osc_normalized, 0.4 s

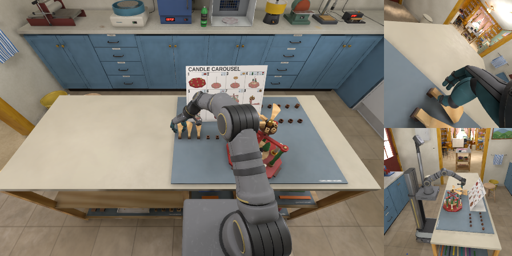R 524 225 61, -4 -1 -100, 0 100 -1, 22, tips 12 22 104, 20 56 105, 6 56 106. Base. Head 0 52. Camera 15 159 722, 62 0 -78, 0 -100 0

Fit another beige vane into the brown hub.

[0.001, -0.002, -0.106, -0.001, 0.000, 0.007, 0.81, -0.001, 0.039, 0.000, 0.000, -0.041, 0.001, 0.000, -0.049, 0.001, 0.000, 0.000, 0.000, 0.000, 0.000]
